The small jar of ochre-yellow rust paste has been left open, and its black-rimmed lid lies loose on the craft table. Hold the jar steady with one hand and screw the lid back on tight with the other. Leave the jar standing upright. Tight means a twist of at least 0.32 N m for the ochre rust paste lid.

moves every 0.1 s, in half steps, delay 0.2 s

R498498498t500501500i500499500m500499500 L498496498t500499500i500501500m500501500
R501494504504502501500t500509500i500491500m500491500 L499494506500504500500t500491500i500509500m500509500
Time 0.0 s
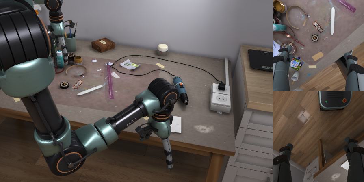C535 R523684421500600500448500585126t500425646i512574647m488574647e457644380 L416666557500600500553500415126t500575645i512426647m488426647e344578543

R504486515511504504500t500512500i500488500m500488500 L501492520502510500500t500488500i500512500m500512500
R509474530521506508500t500511500i500489500m500489500 L503488543502520500500t500489500i500511500m500511500
R513460545529508511500t500508499i500490499m500490499 L505482564502530498500t500492500i500511500m500511500
R513448557536512514500t500507500i500489500m500489500 L509478581502538498500t500493500i500511500m500511500
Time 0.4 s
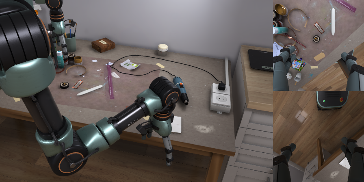C535 R524682424498600505449495586112t500435646i512564647m488564647e459644380 L416665561500600500548500412112t500565646i512436647m488436647e343580542

R514440563537512519500t500506500i500489500m500489500 L509476589502542500500t500494500i500511500m500511500
R512434563535512522500t500506500i500488500m500488500 L509476589500544500500t500494500i500511500m500511500
R510430561532510524500t500507500i500489500m500489500 L507474588500544500500t500494500i500511500m500511500
R508428558532510526500t500508500i500489500m500489500 L507472588500544500500t500493500i500511500m500511500
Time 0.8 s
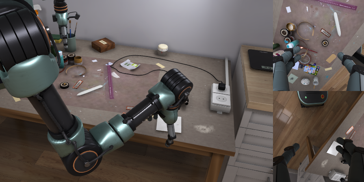C535 R526671437489595529458469585091t500443646i512551647m488551647e468642379 L418661578501600500523500403092t500557646i512448647m488448647e347594540

R509426556532510528500t500508500i500495500m500495500 L508472587502544502500t500492500i500504500m500504500
R507426556529510529500t500508500i500496500m500496500 L508472585502544502500t500491500i500505500m500505500
R507424554527508529500t500509500 L508470585502544500500t500491500i500504500m500504500
R507428552526506527500t500501500i500496500m500496500 L507470578502542500500t500496500i500500499m500500499
